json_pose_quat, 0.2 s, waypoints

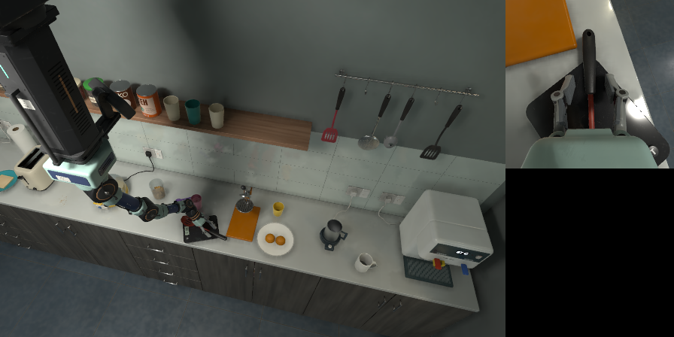R 278 -328 899, -16 -67 -72, -97 23 0, 52. Base. Camera -614 -745 2596, 65 13 -75, 22 -97 3
{"arm": {"position": [0.278, -0.328, 0.899], "rotation": [0.291, 0.575, -0.728, 0.233], "gripper": 0.052}, "base": [0.000, 0.000, 0.000]}

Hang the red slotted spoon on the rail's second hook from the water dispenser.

{"arm": {"position": [0.280, -0.318, 0.917], "rotation": [0.295, 0.575, -0.726, 0.234]}}
